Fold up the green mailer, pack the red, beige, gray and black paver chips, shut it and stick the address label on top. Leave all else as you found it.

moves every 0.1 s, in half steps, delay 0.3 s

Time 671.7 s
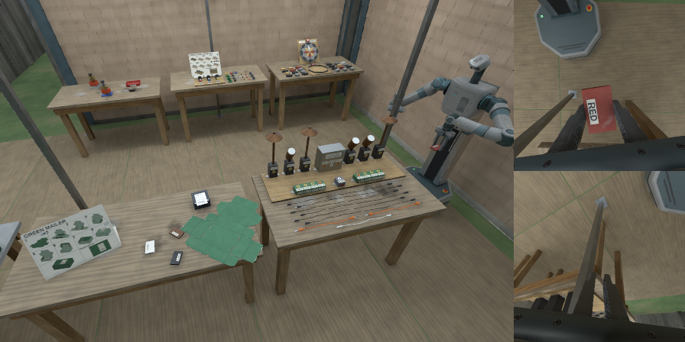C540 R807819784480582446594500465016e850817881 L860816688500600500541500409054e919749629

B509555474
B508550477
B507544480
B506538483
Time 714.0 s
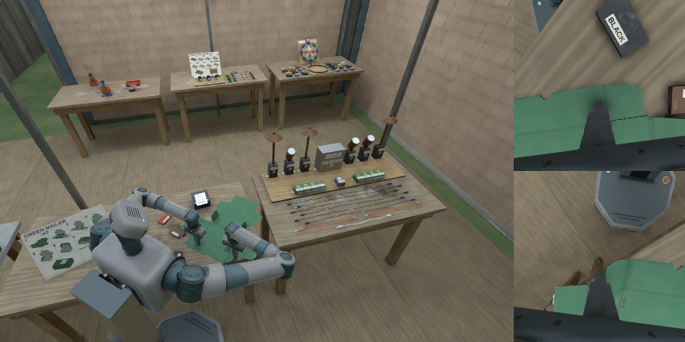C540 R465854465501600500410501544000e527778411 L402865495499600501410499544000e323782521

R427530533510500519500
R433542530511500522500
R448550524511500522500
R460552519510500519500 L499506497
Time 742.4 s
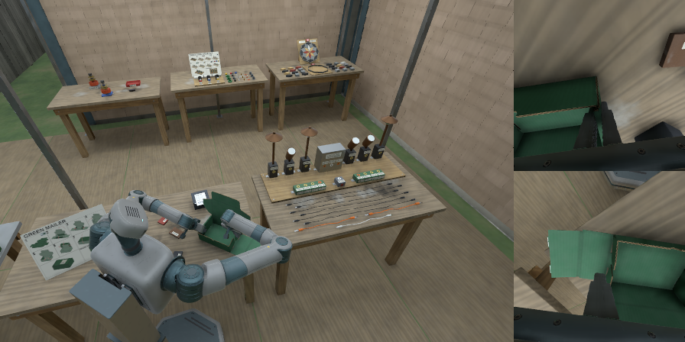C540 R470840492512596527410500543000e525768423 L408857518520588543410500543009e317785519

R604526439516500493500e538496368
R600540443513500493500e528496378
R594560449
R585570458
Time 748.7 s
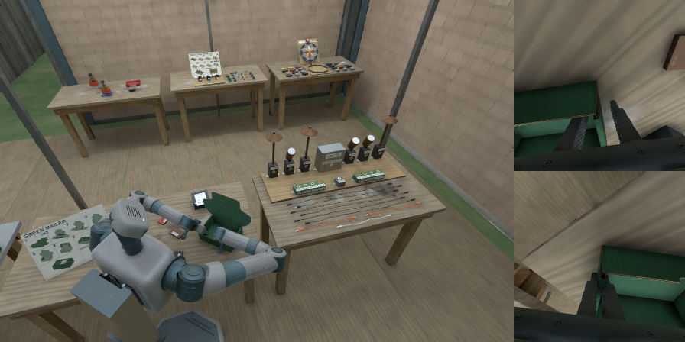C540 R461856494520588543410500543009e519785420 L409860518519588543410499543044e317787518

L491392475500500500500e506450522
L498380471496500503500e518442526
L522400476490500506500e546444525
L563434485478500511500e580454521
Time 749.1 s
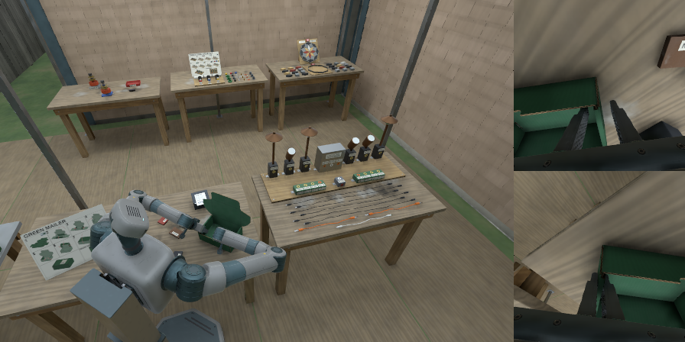C540 R461856493520588543410500543008e519785421 L408853516520588543410500543044e317785519

L601466492471500516500
L624486495464500516500
L632496493464500516500
L632500488465500515500
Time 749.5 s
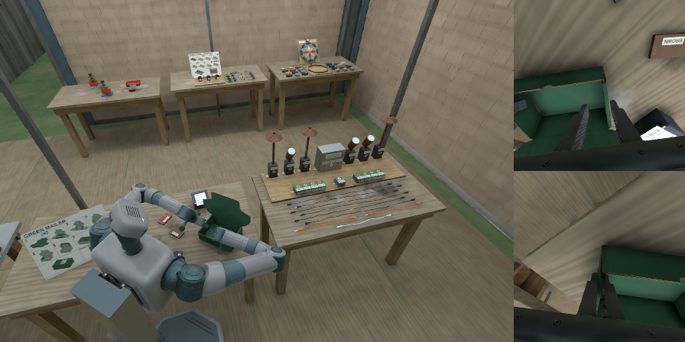C540 R461856493520588543410500543008e519785421 L411839513518591538410500543044e323776523

L631502478470500513500
L630506467476500510500e642496462
L630510460482500508500e643498451
L632512456484500507500e642496441
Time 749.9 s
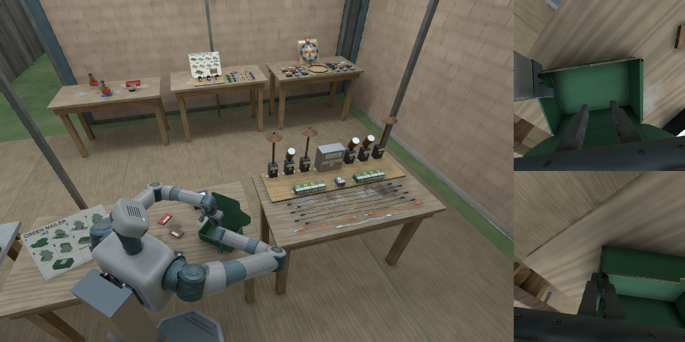C540 R461856493520588542410500543008e519785421 L436837512506599515410499543044e346773523

L605510462488500505500
L563506477
hold
hold
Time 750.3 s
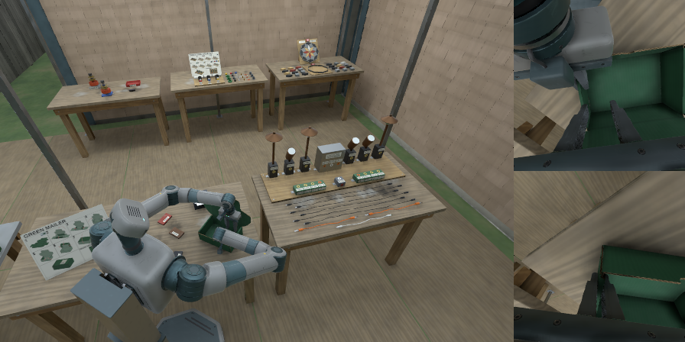C540 R461856493520588543410500543008e519785421 L459839505500600502410499543044e372772515

hold
hold
hold
hold
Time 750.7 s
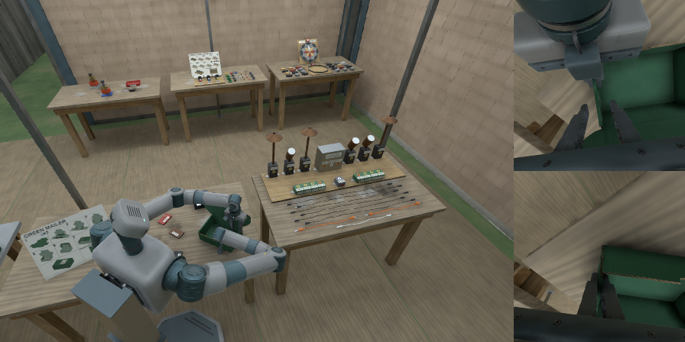C540 R461856493520588543410500543008e519785421 L465840503499600500410499543044e380772511

R497498496
R497496496
hold
hold
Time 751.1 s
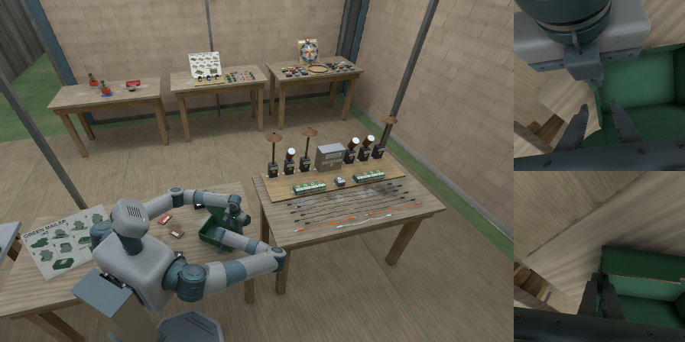C540 R461856493520588543410500543008e519785421 L465840503500600501410499543044e380772511

hold
L501504498500500500460
L504510497500500500460
L504518497500500500468
L501520498
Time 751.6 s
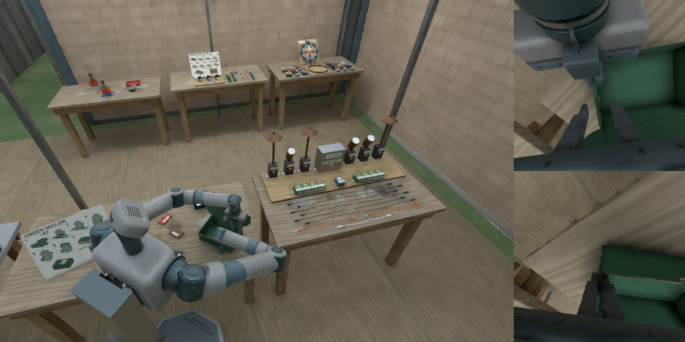C540 R461856493520588543410500543008e519785421 L465840503500600501410499543044e380772511

R498502499 L498524499
R498506499 L498526499
R496512498 L496528498
R496516498 L496532498
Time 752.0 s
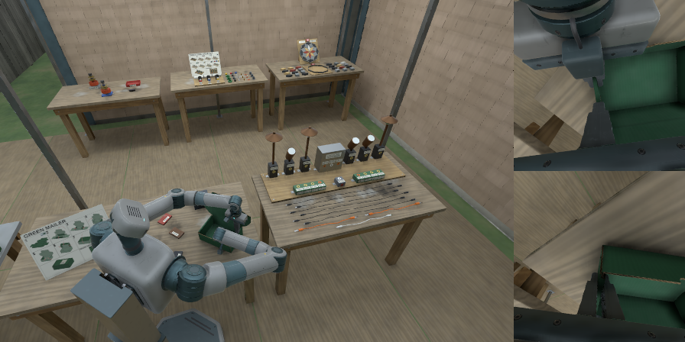C540 R461856493520588543410500543008e519785421 L466843503500600501410499543000e381773510

R496522498 L498538499
R496526498 L498542499
L498542499
R496520498500500500504 L499536497
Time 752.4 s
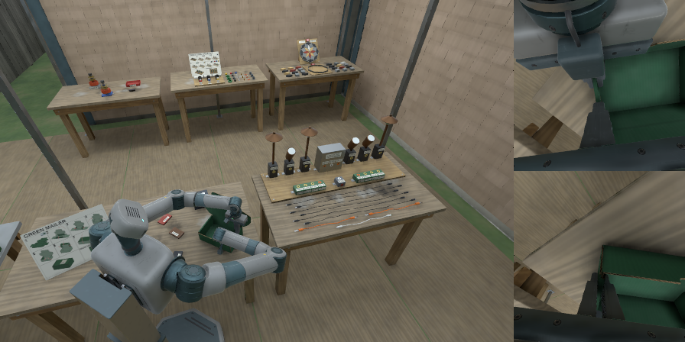C540 R461856493520588543410500543008e519786420 L466844503500600501410500543000e381775509

R496516500 L498526499
R496512500 L498512499
R496508498 L499498497
R496506498 L493484501
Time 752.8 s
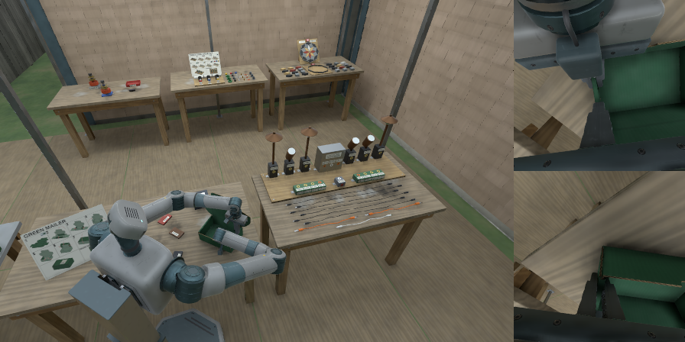C540 R461857493520588543410500543009e519786420 L466845503500600501410499543000e382775509

L459476516e460488526
R496504498 L422470534e420486545
L388476550e392490555
L376484555498500499500e381496551
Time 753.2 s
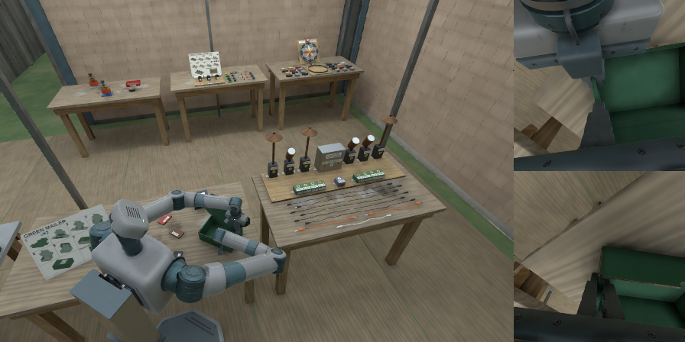C540 R461857493520588543410500543009e519787420 L465845503499600501410499543000e381775509

L374492559e377498544
L374496559e379498536
L374500559e379498529
L375502557e383496522
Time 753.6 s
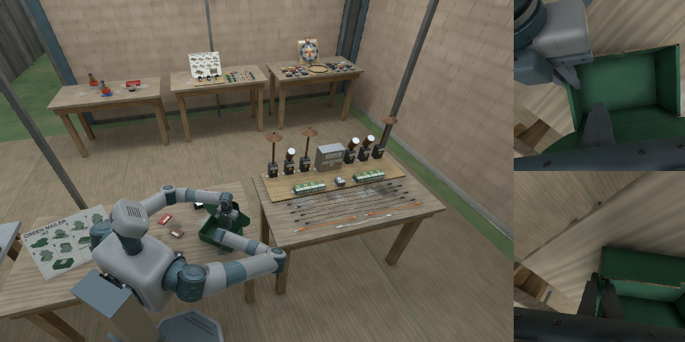C540 R461857493520588543410500543009e519786420 L452841509500600501410500543000e365773518

L382508552e389498514
L397514546e402500508
L429520529
L462526515
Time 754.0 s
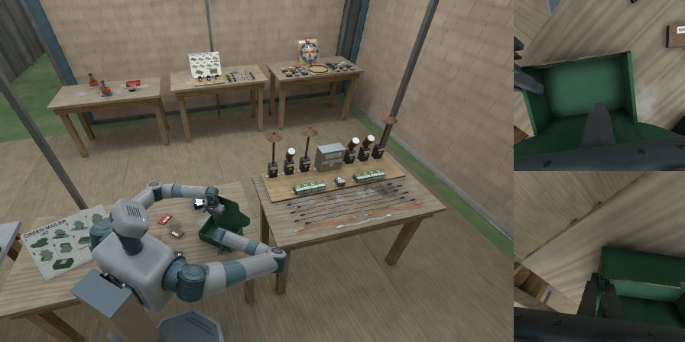C540 R461857493520588543410500543009e519786420 L431841520500600501410500543000e343773523

L487530502
L498532499
L498532499
L497538501
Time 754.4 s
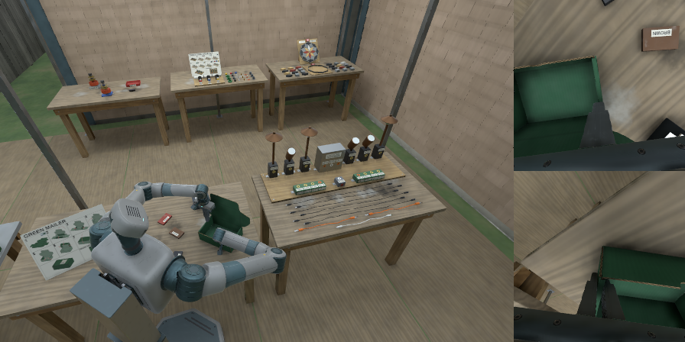C540 R461857493520588543410500543009e519786420 L414844528500600500410500543000e329773524

hold
L497536501
L497526501
L497512501
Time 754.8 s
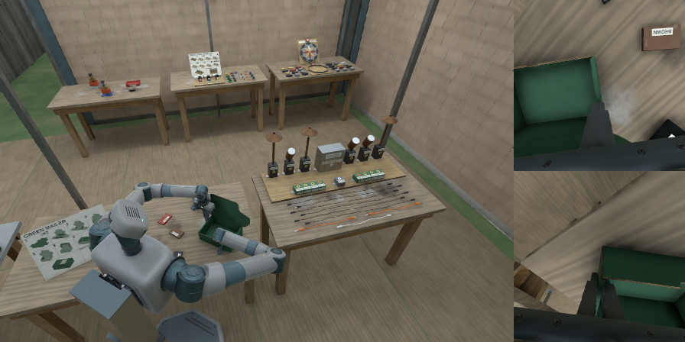C540 R461857493520588543410500543009e518786420 L414845528501600500410500543000e329774524

L497498501
L497486501
L498482499
hold
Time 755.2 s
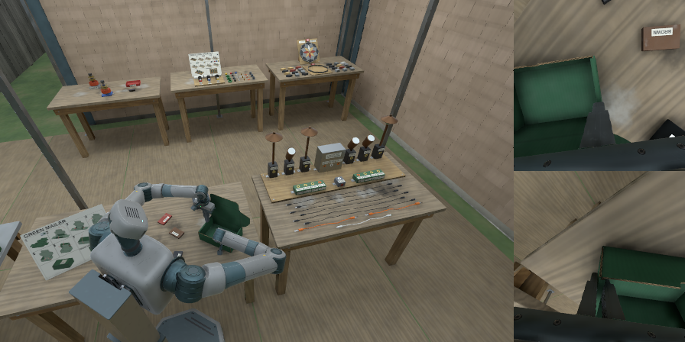C540 R461857493520588543410500543009e518787420 L414845528500600500410500543000e329774524

hold
hold
hold
R499504497497500501540 L493464501500500500540
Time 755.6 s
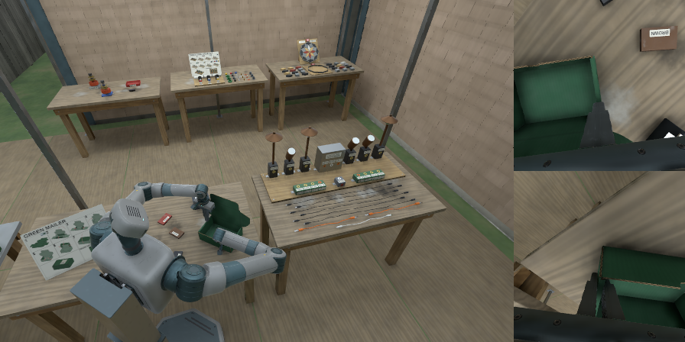C540 R461857493520588543410500543009e519787420 L414844528500600500410500543000e329773524

R499504497498500499540 L477436504500500500540
R499504497500500500540 L432440515500502500540
R497492496500498500523 L386474524500502500532e394478498
R496456498500490500500e514468503 L353504531e364486489
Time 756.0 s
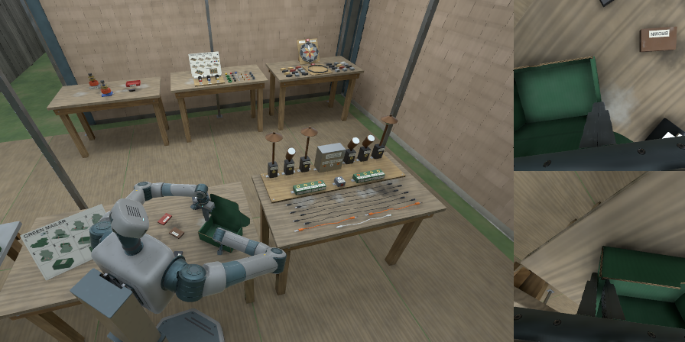C540 R461857493520588543410500543021e519786420 L414842528500600500410500543013e329773524

R495414502498478499500e528436507 L345518533e357488478
R496376503496458500500e544402499 L345524533
R502356505494442499500e552380488 L346526534
R523354520494432499500e558368470 L347528532
